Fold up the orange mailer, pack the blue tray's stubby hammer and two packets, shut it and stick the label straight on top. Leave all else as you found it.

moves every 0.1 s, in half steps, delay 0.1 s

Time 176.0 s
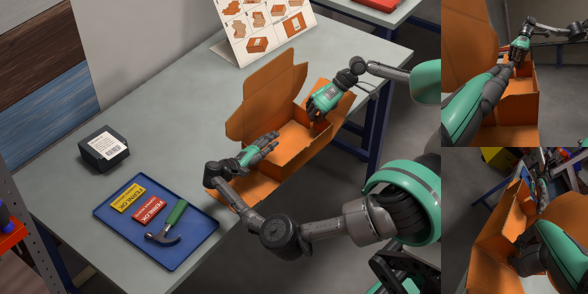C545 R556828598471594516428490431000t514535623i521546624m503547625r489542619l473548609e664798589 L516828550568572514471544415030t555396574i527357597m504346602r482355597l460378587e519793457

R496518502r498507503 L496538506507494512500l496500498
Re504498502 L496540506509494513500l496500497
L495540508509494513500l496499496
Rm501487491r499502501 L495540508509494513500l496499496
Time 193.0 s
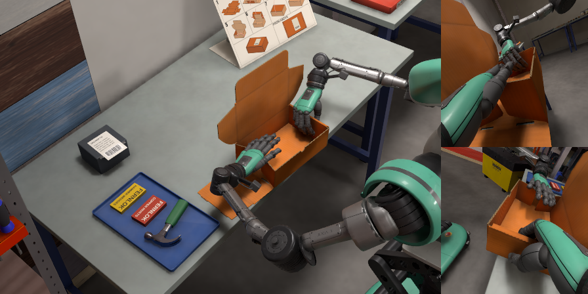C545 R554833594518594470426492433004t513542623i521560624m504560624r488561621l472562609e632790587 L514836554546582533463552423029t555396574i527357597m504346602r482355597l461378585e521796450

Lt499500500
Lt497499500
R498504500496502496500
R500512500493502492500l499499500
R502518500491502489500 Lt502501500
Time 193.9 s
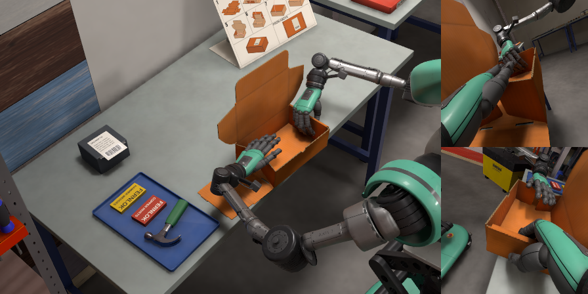C545 R554834593520593468426493433004t513541623i521559624m504560624r488560621l471561609e630789586 L514835554546582533463552423030t555396574i527357597m504346602r482355597l459378586e521796451

R510546497 Lt501501500l501502503
Ll501502503
R510544497484504477500 Lt503501500
Lt504501500l501502503
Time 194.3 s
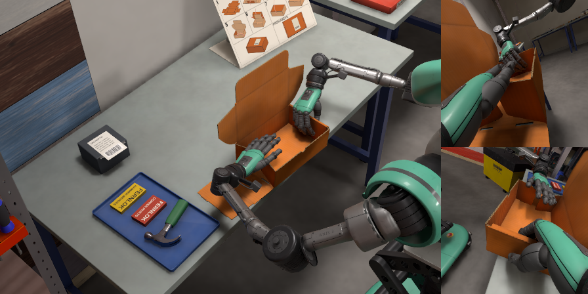C545 R554834593519593469427493432004t513541624i521559624m505560624r488560621l471560609e629789586 L514835554546582533463552423031t557397574i527357597m504346602r482355597l459376584e521796451

Lt504501500l501503504
Lt499500500l501504505
R510544497481504481500t507533482i499487495m500494497r500497499 Lt496498500
R510544497475502486500t506529486i500489496m500495498r500498499l501499500 Lt495498500
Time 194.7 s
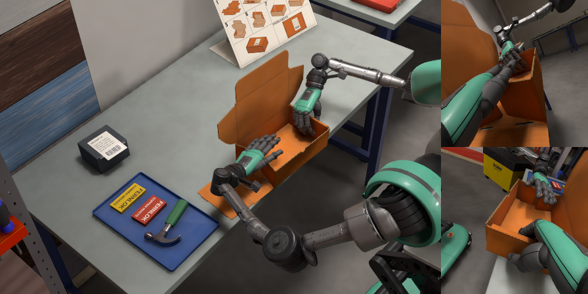C545 R554834593520593469426493433004t513541624i521559624m505560624r488560621l471560609e629789586 L514835554546582534463552423031t560398574i527357597m504346602r482355597l460376584e521796451

R512544499471502492500t505526488i500491497
R512544499468502494500t505524489i500492497m500496499r500498500 Lt496499500l500504504
Rt504523490m500497499r500499500 Lt497499500
R510544497484508479500t504523490i499493498
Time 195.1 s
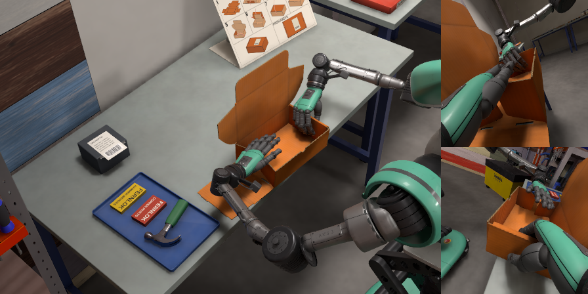C545 R553834593514591462430482431005t514540624i521559624m504559624r487559621l471560609e628789585 L514835553546582534463552423029t555396574i527357597m504346602r482355597l460377585e521796451

R510544495492510471500t504522491i500494498m500498499r500499500 Lt498499500l500504503
R510546495496510466500t504521491m500498499 Ll500503503
R508546495494508468500 Lt499500500l500504504
R510546495490506473500t504520492 Lt501500500l501503504
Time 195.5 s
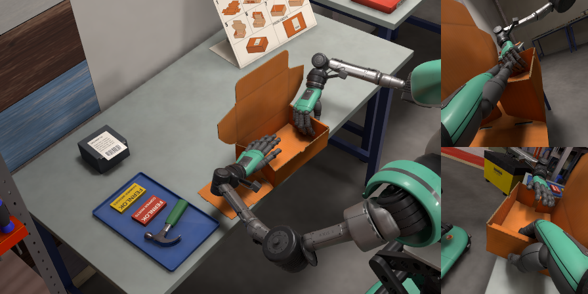C545 R553834593519593467427491432005t513540624i521560624m504560624r487560621l471560609e629789586 L514836553546582533463552423029t553395574i527357597m504346602r482355597l460379586e521797451

Ri499494498
Lt502501501
Rm500498499 Lt501501501l500502503
Rt504518493i500496498 Lt501501501l500502502
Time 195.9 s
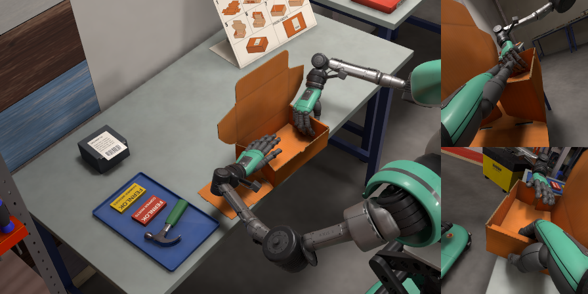C545 R553834593520593468426493433005t513540624i520559624m504560624r487560621l471560609e629789586 L514835554546582533463552423029t555396574i527357597m504346602r482355597l461379587e521796451

R508548495t504516494i500497499m500499499 Lt502501500l500501501
R505548492t503515494 Lt501500500
R503548490t503515495m500499500r500499500
Rt503514495i500498499 Lt499500500
R505548492 Ll500502503
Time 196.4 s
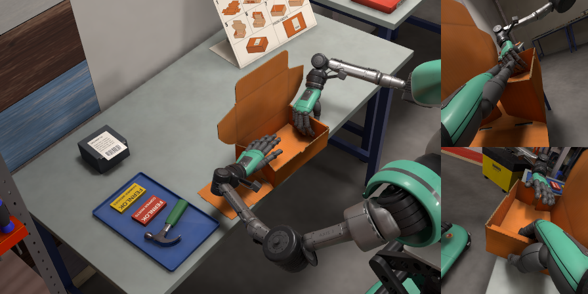C545 R553834593519593468426493433006t513539624i521559624m504560624r487559621l471560609e629789586 L514835554546582533463552423030t557397575i527357597m504346602r482355597l460378586e521797451

R508548493l501500500 Lt496499500
Lt494498500l500502503
Rt503514495 Lt497498500
Ri500499500 L502510504t497499500l500502502
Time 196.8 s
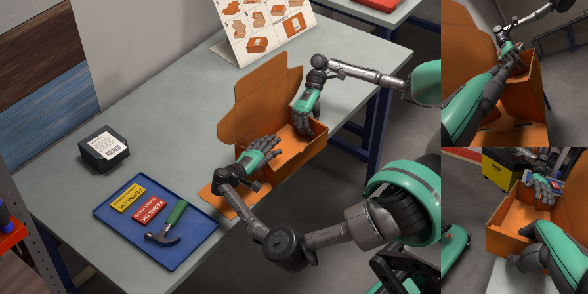C545 R553834593519593468426493433006t513539624i521559624m504560624r487560621l471560609e629789585 L514835554546582533463552423030t555396575i527357597m504346602r482355597l460377585e521797451

Rr500499500 L510486505t500499500l500503503
L527468510494498498500t503501500
L549462516495492508500l500500499
Rt502511496r500498499 L572472519495486518500l500498498e490476451
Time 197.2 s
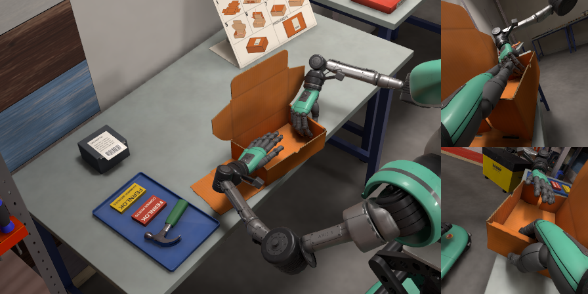C545 R552834592520592468426493433005t515541623i521562624m504561625r487560622l471560609e628789585 L517832554546583532464550421029t553395575i527357597m504346602r482355597l460379587e520795448

L582484522496480524500t502501500e489470455
L584490524496478524500e488466469
L584494524496480524500t500500499
L580494524498482522500t499499500
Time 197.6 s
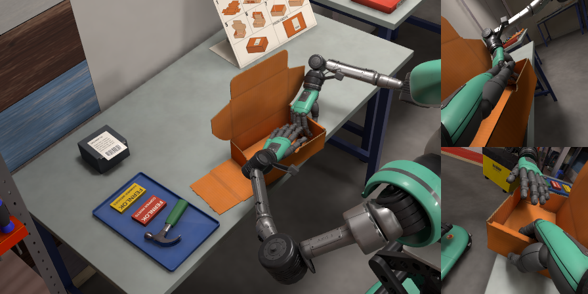C545 R552834592521592468426493433005t514541623i521562624m504561625r487559621l471560609e627788585 L533827557528590533467541415030t557397575i527357597m504346602r482355597l460377585e518790440

Rr501499500 L570502529499486518500
L559510534499490512500
L547518541
L533520538
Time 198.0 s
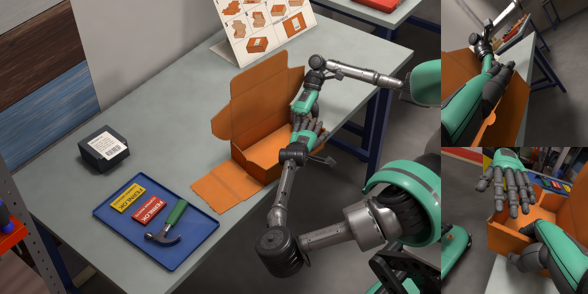C545 R552834592521592468426493433005t514541623i521562624m504561625r488560622l471560609e627788585 L549827562512593534471536411030t556396574i527357597m504346602r482355597l460377585e516787443

L514516523
hold
hold
hold
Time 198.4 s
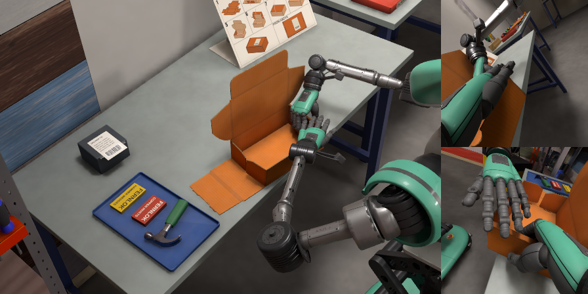C545 R552834592521592468426493433005t514541623i521562624m504561625r488560622l471560609e627788585 L553829566511593534471536411030t555396574i527357597m504346602r482355597l460377585e518790448

L496504506
L494506504500502500500
L486506501500508500500
L478506500498512500500
L478508500498510498500
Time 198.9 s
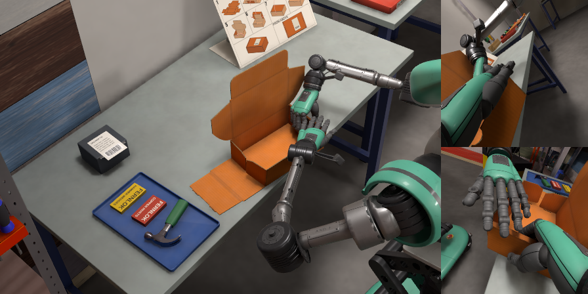C545 R552834592521592468426493433005t514541623i521562624m504561625r488560622l471560609e627788585 L553830566511593534469536412030t555396574i527357597m504346602r482355597l460377585e517790448

L484512501500508498500e494490498
R514544497 L490516503
R514544495 L494518504
L498518504
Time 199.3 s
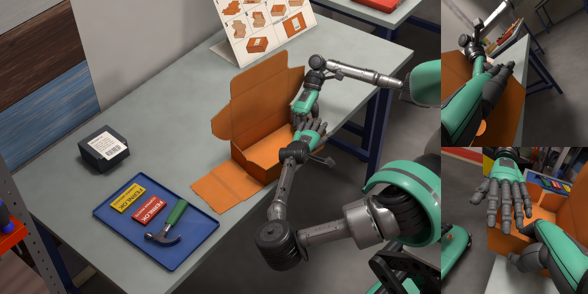C545 R552834592521592468426493433005t514541623i521562624m504561625r488560622l471560609e627789585 L550831565514593533464536414030t555396574i527357597m504346602r482355597l460377585e516788448

R512544495 L498516504
L496512504r501500500
Lm500501501
hold
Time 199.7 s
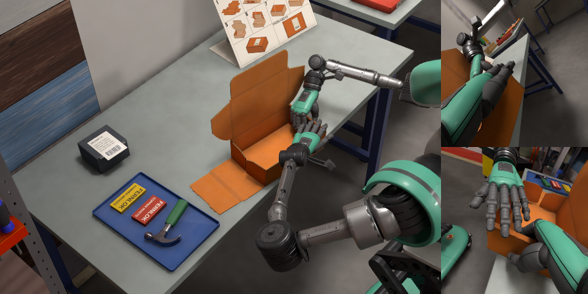C545 R552834592521592468426493433005t514541623i521562624m504561625r488559622l471560609e627789585 L550833565514593534464537414030t555396574i527356596m504345600r482354596l460377585e516788448

Lm500502502r501501501
L496510504
L496516504i500501501m500502503r501502502
L496522504m500502503
L496526504m500503504
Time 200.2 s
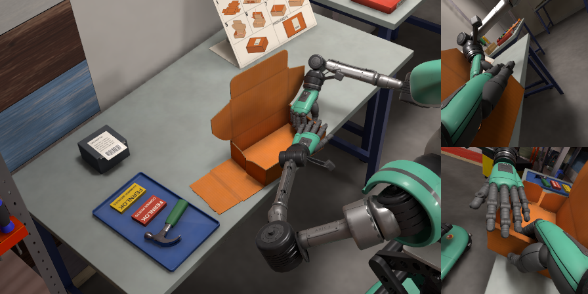C545 R552834592521592468426493433005t515541623i521561624m504561625r488559622l471560609e627789585 L550833565514593535464537414031t555396574i527356596m504345600r482354596l460377585e517789448

L496528504m500503503r501503503
Li500503504r501504504
L496522502m500505505r501504504
Lm500506507
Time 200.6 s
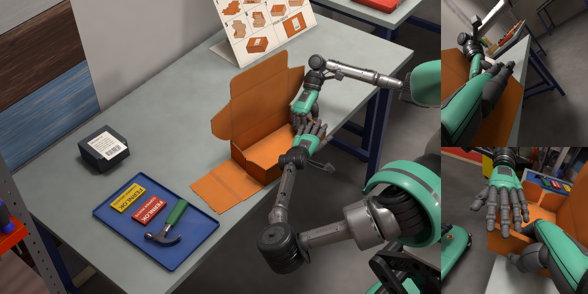C545 R552834592521592468426493433005t514541623i521561624m504561625r488559622l471560609e627789585 L550835566514592537465540415033t555396574i527354593m504343598r482353595l460377585e517790447

Lr502503504
L496520502488502503500i499507507m500505506
R512546493 L496522500484502503500i499507508m500506507r502504505
R509546491 L496526498480500505500m500506508
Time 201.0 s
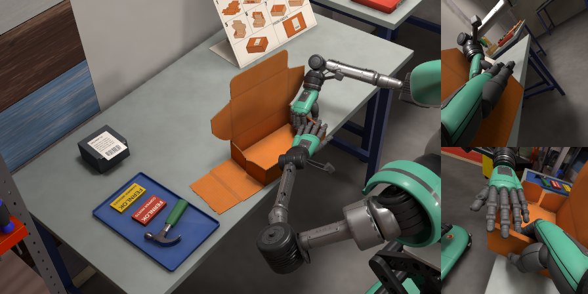C545 R552834592521592468426493433005t514541623i521561624m504561625r488559622l471560609e627789585 L550835566514592536464539415032t555396574i527354594m505344598r482354596l460377585e517790447

R507546491 L496528498478500508500i499506507
R507546491 L494530498478500506500i499507508m499508509
R507546491 L494532500480502503500m500509511r503505506
Rr500499500 Lm500510512
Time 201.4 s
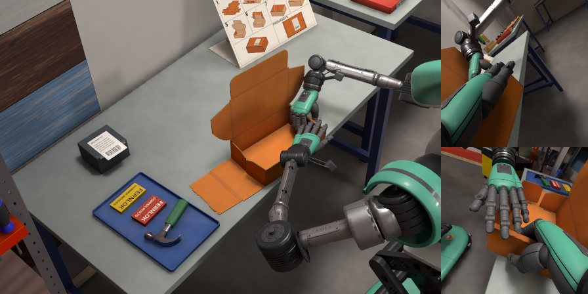C545 R551834592521592467425494434006t514540624i521561624m504560624r488559622l471560609e627788585 L550834565512594533464535413033t555396574i528354593m505343597r482353595l460377585e517789448

Li498508509m500511512r503505507
L496534500m499513514r503506508
R508544493r500498499 L496530500i498509510m499514514r503507508
R508540493487500485500e483496491 L496522502486502501500r503506507
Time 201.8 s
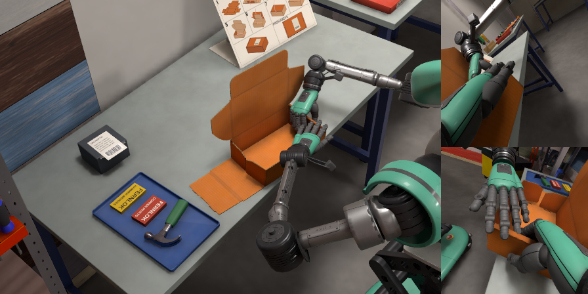C545 R551834592521592467425494434006t514540624i521560624m504560624r488559622l471560609e627788585 L550834565512593533464535414032t555396574i528354594m505344598r481354596l460377585e517789448

R506534494489500487500 L496514502488502501500i498509510m499513513
R506530498491500489500r500499500 L498508504492502499500i498508509m499512513r504504505
R506524498491502491500 L496500504494502498500m499513512r504503503
R506522498493502490500 L494492500494502498500m499511510r504501500
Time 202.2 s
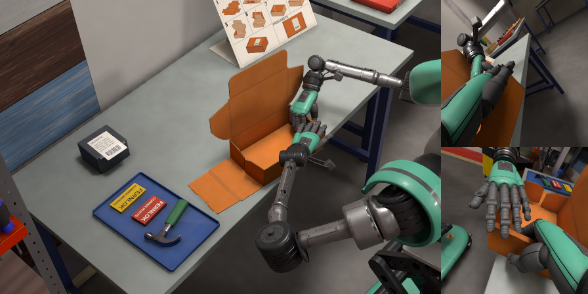C545 R551834592521592468426494433005t515541623i521561624m504560624r488558621l471560609e628788586 L550832565514593535465538414026t555396574i527360600m505349605r482359602l460377585e517789447

R504520498493502492500 L488486495494502500500i498503503m499507507r504500500
R506520500m500499499 L479482489i498500500m498506506r504498496
Ri500495499m500498499 L467480488494506502500i500498498m498506505r503496495
L451486490494512502500i501495495m498503503r498495494
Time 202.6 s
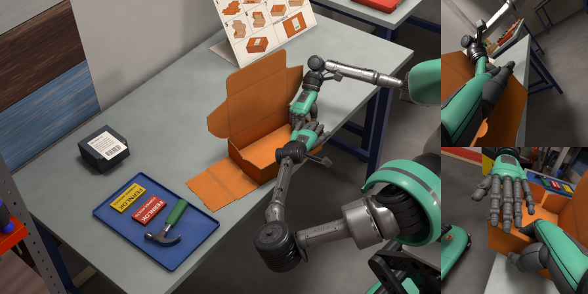C545 R551834591521592468426493434005t515542623i521563625m504562625r488559622l472560609e628788586 L547829564514593533463536414022t556396574i525363604m505355611r486362605l460377585e516787446

L443492492492514503500i502494494m498501501r496494493
L443494494492516503500i501495495m500492493
L454494497494514500500m501492493
L474498500498508500500m501493492r499496495
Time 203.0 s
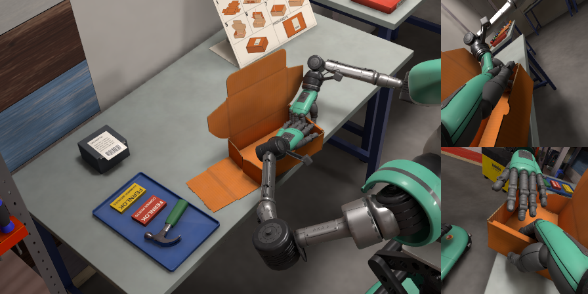C545 R551834591521592468426494434005t515542623i521563625m504561625r488559622l472560609e628788586 L536826561515595528453532417026t556396574i527357597m503354610r483359602l460377585e515785446

Lm501495494
Lm500499499
Lm500496495
hold
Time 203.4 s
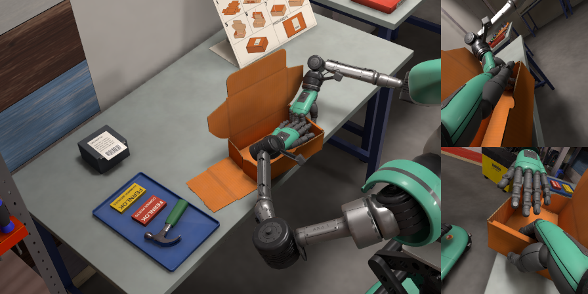C545 R551834591521592468426494434005t515542623i521563625m504561625r488559622l472560609e628788586 L534826561516595527452531418028t555396574i527356597m504350606r483358602l460377585e515785447

Lm500500499
hold
L500504502m500501500
Lm500496494
hold
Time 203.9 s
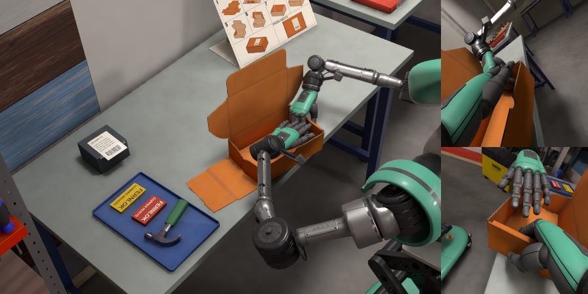C545 R551834591521592468426494434005t515542623i521563625m504561625r488559622l472560609e628788586 L534826561516595527452531418027t555396574i527356597m504352609r483358602l460377585e515785447

hold
L508490501486502507500
L516480501475504514500e486462529
L522474502471502516500e487456537
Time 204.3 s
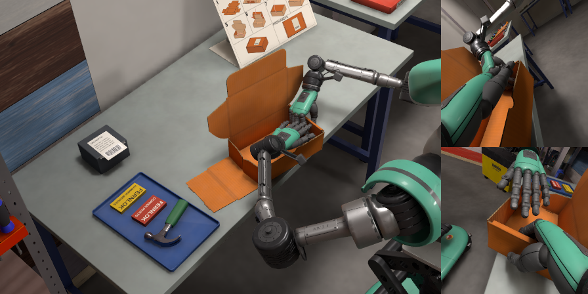C545 R551834591521592468426494434005t515542623i521563625m504561625r488559622l472560609e628788586 L535825561514596524451528418028t555396574i527356597m504350606r483358602l460377585e515784448

L522476500471502516500e491462541
L520476501471502518500e495464544
L520476501471504518500
L522476500471504518500
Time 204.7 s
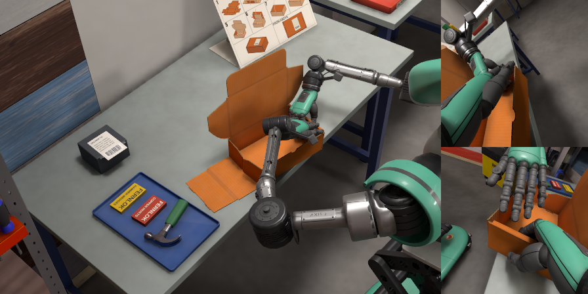C545 R551834591521592468426494434005t515542623i521563625m504561625r488559622l472560609e628788586 L539820560502600503447503415028t555396574i527356597m504350606r483358602l460377585e512775457

L520480499473502516500m500501500
L510486501485500509500m500497496
L502496502494500502500m500496495
hold
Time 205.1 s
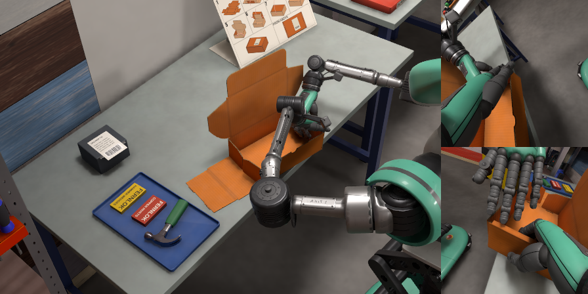C545 R551834592521592468426494433005t515542623i521563625m504561625r488559622l472560609e628788585 L542816559491599486447483417027t555396574i527356597m504352608r483358602l460377585e513770466

hold
L500506502
L500510502
L498512502m500501500
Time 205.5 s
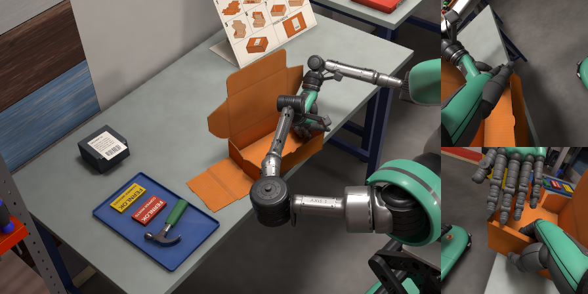C545 R551834592521592468426494434005t515542623i521563625m504561625r488559622l472560609e628788585 L543816558491599485447483417028t555396574i527356597m504350606r483358602l460377585e513770466

L498512504m500497496
Lm500497495
Lm500496494
hold
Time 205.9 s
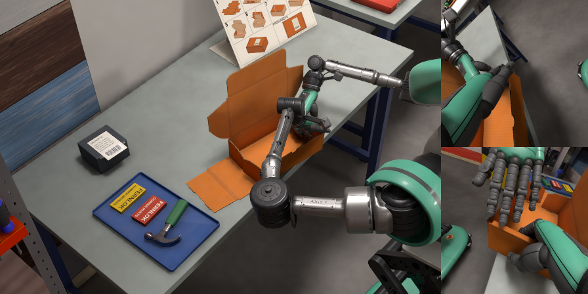C545 R551834592521592468426494434005t515542623i521562625m504561625r488559622l472560609e628788585 L543817559491599487447484417028t555396574i527356597m505349605r483358602l460377585e513771466

Lm499497495
R506520500493500492500 L500506502496500502500m499497495
R506524500491500491500 L500510502494500504500m499497494
R506528500 L500514504490500505500m499501499
